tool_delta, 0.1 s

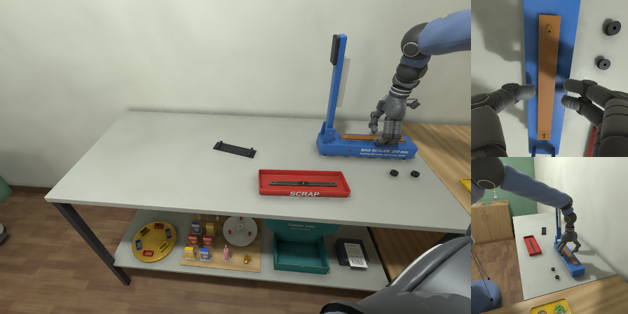R 553 510 709, 0 100 1, -9 1 -100, 43, tips 0 -34 158, 15 32 160, -15 31 160. Camera 590, 0 65 76, 100 1 0

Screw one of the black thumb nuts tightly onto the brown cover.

R506506476500500500499t500500500i500500500m500500500
